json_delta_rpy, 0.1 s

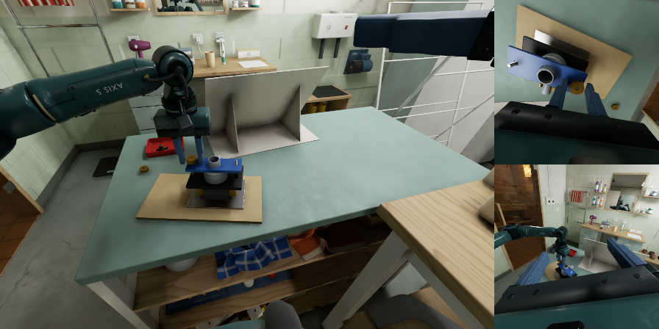R 361 -93 438, 63 78 -7, 75 -58 32, 110. L 497 203 135, 0 0 -100, -23 97 0, 34. Base. Camera 114 12 437, 77 11 -62, 14 -99 0

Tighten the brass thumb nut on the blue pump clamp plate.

{"left": {"rotation": {"roll": 0.0, "pitch": 0.0, "yaw": 12.1}}}
